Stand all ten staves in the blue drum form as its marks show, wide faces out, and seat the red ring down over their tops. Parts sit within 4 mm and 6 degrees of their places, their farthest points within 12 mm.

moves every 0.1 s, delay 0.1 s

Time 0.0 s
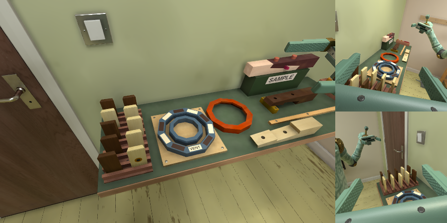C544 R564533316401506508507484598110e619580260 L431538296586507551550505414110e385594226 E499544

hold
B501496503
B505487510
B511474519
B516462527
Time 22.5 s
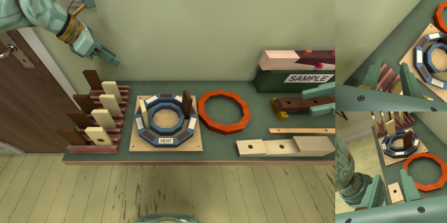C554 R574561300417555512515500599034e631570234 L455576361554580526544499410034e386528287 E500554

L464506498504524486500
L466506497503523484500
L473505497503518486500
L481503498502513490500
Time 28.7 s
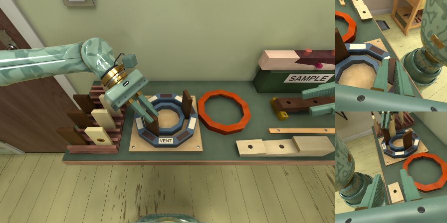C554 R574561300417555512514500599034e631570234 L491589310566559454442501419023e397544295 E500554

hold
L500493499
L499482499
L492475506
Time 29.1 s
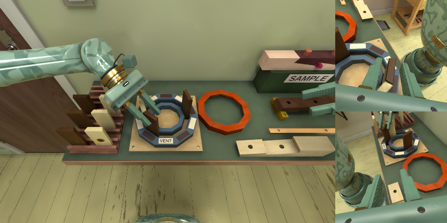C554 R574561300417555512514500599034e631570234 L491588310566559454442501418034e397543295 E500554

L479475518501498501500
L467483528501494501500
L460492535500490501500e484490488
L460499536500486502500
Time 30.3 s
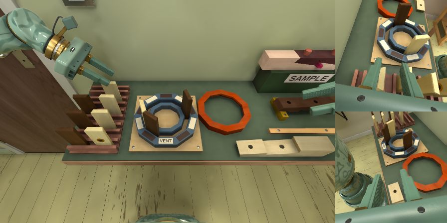C554 R574561300417555512514500599034e631570234 L456580343576565495494500400034e381537282 E500554

L496500503
hold
hold
hold
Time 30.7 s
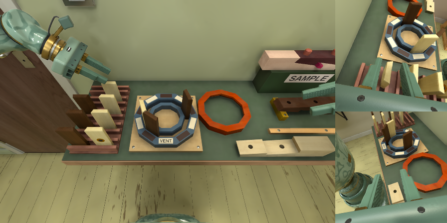C554 R574561300417555512514500599034e631570234 L453580345576565501501500400034e380537281 E500554

hold
hold
L501500499
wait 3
L501508500501500501500
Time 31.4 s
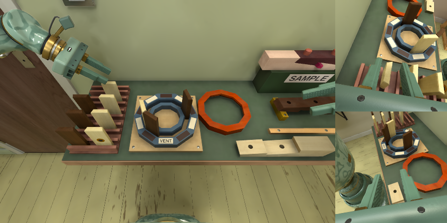C554 R574561300417555512514500599034e631570234 L453581345576565501501500400034e380537281 E500554

L502517500
L503520500501500501500
L503518500
L502511500
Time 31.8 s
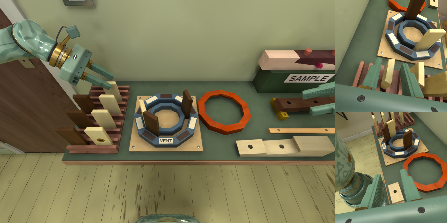C554 R574561300417555512515500599034e631570234 L455587345575566501501501400034e381539281 E500554

hold
hold
L499499500500500500466
hold
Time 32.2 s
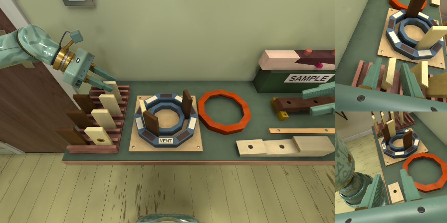C554 R574561300417555512514500599034e631570234 L455589345575567501501501400032e381541282 E500554

hold
hold
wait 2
L500489499
L500476500500498500500e497486497
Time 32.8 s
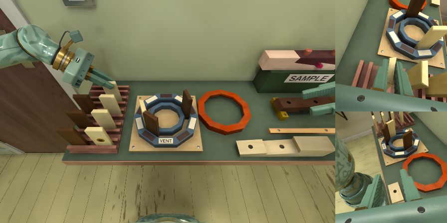C554 R574561300417555512514500599034e631570234 L455589345575567501501501400012e381541282 E500554

L500465501500490501500
L499460503500481501500
L499461504500476500500
L499464505500473500500
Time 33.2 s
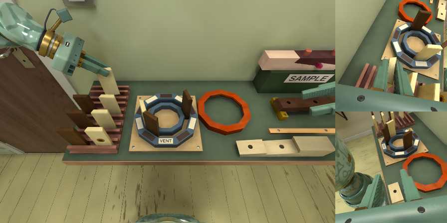C554 R574561300417555512514500599034e631570234 L454574346572567516520501402012e378534278 E500554

L499467506500472500500
L501470506500472500500
L506476508500472500500
L511482510499472500500
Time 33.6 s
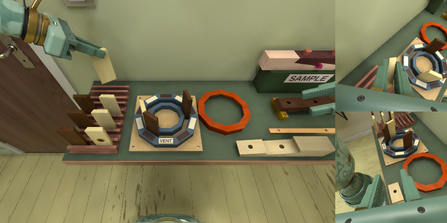C554 R574561300417555512514500599034e631570234 L455560349560567544558502419012e374527271 E500554

L516488513499471500500
L520494514499471500500
L523498514500471500500
L525499512501471500500
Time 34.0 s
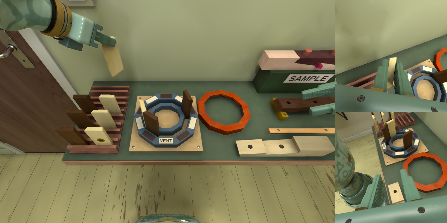C554 R574561300417555512514500599034e631570234 L462556354537567564586501449012e380518278 E500554

L525499507501471499500e546477533
L524500501500471500500
L524500494500471500500
L524500489500471500500
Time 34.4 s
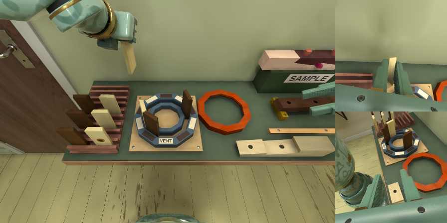C554 R574561300417555512514500599034e631570234 L473556357508566575599501489012e399509292 E500554

L524502485499471501500
L524503484499471501500
L523506485500471500500
L522510487500471500500
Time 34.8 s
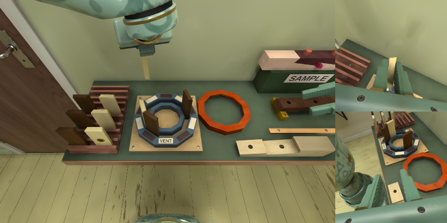C554 R574561300417555512514500599034e631570234 L483556351476566571595500532012e426501299 E500554

L521515489500472501500
L521519491500473501500
L523523493500473501500
L525525494500475500500
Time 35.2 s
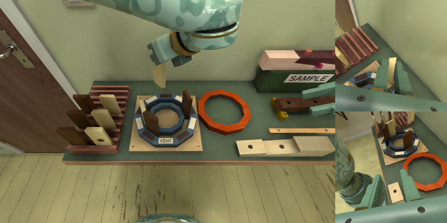C554 R574561300417555512514500599034e631570234 L493564347448565555573500569012e452503301 E500554

L531529495500485500500
L534532496500495499500
L530527497
L521518499e515533500
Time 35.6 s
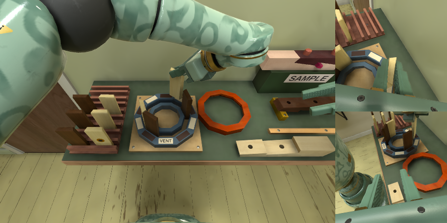C554 R574561300417555512514500599034e631570234 L506576345438566543558500582012e474516298 E500554

L510509500e504526504
L501504501500500500500
L499500500
hold
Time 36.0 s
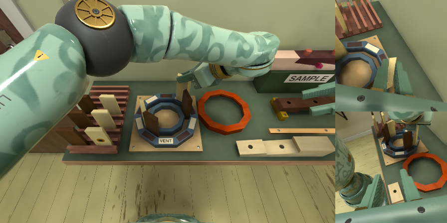C554 R574561300417555512515500599034e631570234 L510580345439566544558500581012e478526298 E500554

L499499499
L495499496501500500500
L491500492502500500500e492490503
L491503492
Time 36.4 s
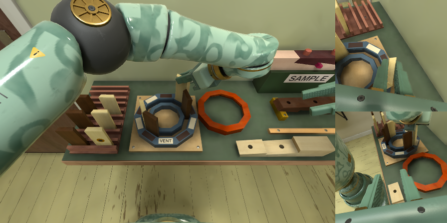C554 R574561300417555512514500599034e631570234 L509580344439565545558499581012e477525299 E500554

L494506494501499501500
L497509497
L499511498500500500500
L500512499
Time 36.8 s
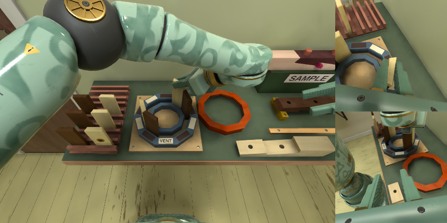C554 R574561300417555512514500599034e631570234 L507583342438564545558498582012e476524299 E500554

L500511500
L500506500
L500502499
hold
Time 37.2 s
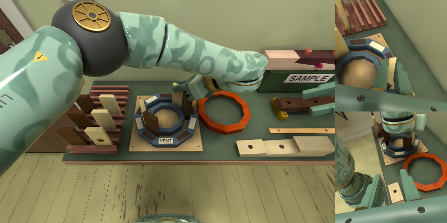C554 R574561300417555512514500599034e631570234 L507587342438564545558498581012e476527300 E500554

hold
L500500499500500500522
hold
hold
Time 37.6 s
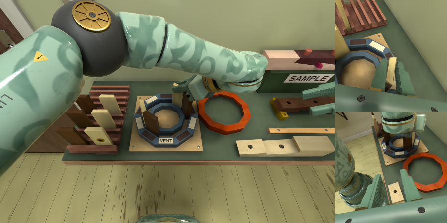C554 R574561300417555512514500599034e631570234 L507587342438564546558498581031e476527300 E500554

L499500500
L499498500
L499488500
R499501501500500500514 L498477501499502500500
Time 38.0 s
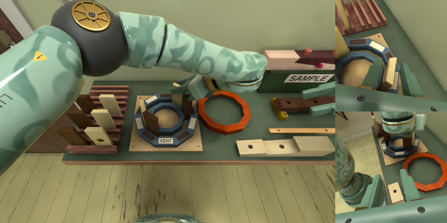C554 R574561300417555512514500599034e631570234 L507587342438564545558498581034e476527300 E500554

R493507506500499501500 L486473505498509498500
R485515513499498501500 L471474509497517496500e450465512
R471521522498496501500 L460480512496523495500
R461524529497495501500e489509538 L455485512496527496500e423473506
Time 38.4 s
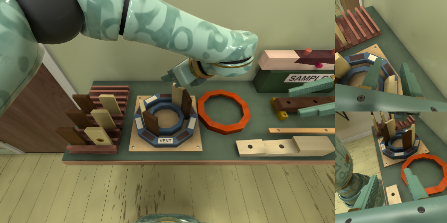C554 R569566305416554509512502599048e630571236 L498576345449568553572499570034e464516303 E500554

R454521530497495501500e480515546 L454489510496528497500
R450516528498494500500e474516550 L454490506495528497500
R447512525498494498500e470513550 L454490501496528498500
R445509524498495496500e466510549 L453492496497528499500
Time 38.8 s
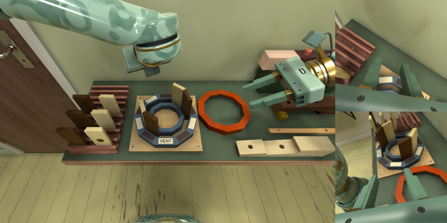C554 R549574317415553499503506600048e623576255 L479571348478573564594499534034e429508303 E500554

R443506521499496495500e463506547 L452492493498528500500
R443504518499496495500e461502544 L452493491499528500500
R442503515499496494500e459498542 L453494486500529500500
R441502513500497493500e457495539 L455496482501528499500
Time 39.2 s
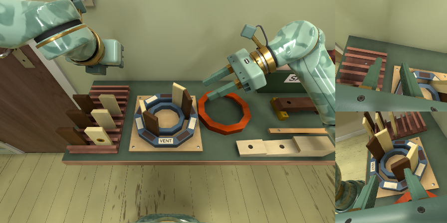C554 R525577326420559491496509599048e608578276 L459568345506575566600500491034e393512288 E500554

R440501511500498492500e455492536 L455496478502528499500
R441500508501499492500e454489531 L456497476502528499500
R441500505502500492500e453488528 L457498474503529498500
R441501503503501491500e451486524 L458498473504529497500
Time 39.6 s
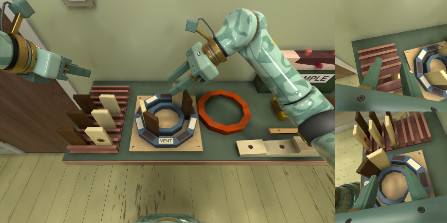C554 R500578331428568488493510599048e589575291 L440568335534573559587499450034e368524260 E500554

R441502502503501490500e449484520 L460499470504528497500
R441501500504502491500 L462500467504528496500
R440501498505504491500 L463501464504528495500
R442501496506505491500 L464502462503528494500
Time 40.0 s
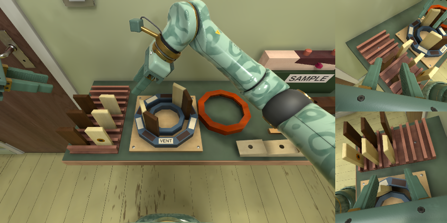C554 R474579332438578492496507600048e567568301 L423568321560567544559500419034e362538234 E500554

R453501496505505493500 L465502462503528492500
R467501496504504496500 L468501464502527491500
R483500498 L475499471501522493500
L482499479500516495500
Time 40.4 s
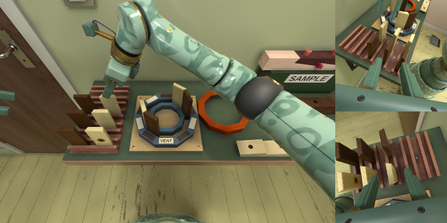C554 R456580330446584501502501600048e549561303 L409569306580557520524501403034e363543223 E500554

L491500489499509497500
R500499499 L497500496499503499500
hold
hold
